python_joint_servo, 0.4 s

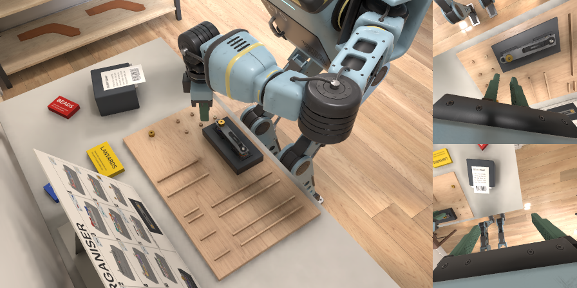R joints 160 49 -94 103 121 -108 59, 438 -249 340, 0 0 -100, 0 -100 0, 110. L joints 129 32 -94 113 95 -87 -134, 450 105 104, 0 0 -100, 58 82 0, 24. Torso joints 338. Base. Camera 800 732 860, -33 -54 -78, -84 55 -3
right.servo_j([2.801, 0.849, -1.647, 1.803, 2.118, -1.877, 1.023])
right.gripper.move(0.110)
left.servo_j([2.245, 0.560, -1.643, 1.973, 1.663, -1.523, -2.347])
left.gripper.move(0.024)
torso.move(0.338)
base.move(0.000, 0.000, 0.000)

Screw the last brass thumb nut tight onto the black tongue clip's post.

right.servo_j([2.794, 0.852, -1.651, 1.810, 2.114, -1.871, 1.024])
left.servo_j([2.182, 0.301, -1.689, 1.527, 1.631, -1.474, -1.715])
torso.move(0.341)
